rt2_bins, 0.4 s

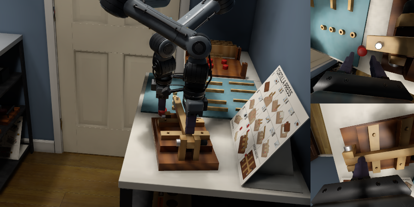R 591 -114 119, 0 0 -100, -89 45 0, 0. L 301 -28 72, -30 22 -93, 75 -55 -37, 48. Base. Camera 1439 -830 759, -74 50 -45, 54 84 5

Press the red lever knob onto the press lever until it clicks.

0 128 128 128 128 128 128 255 126 130 123 128 128 128 125 128 128 128
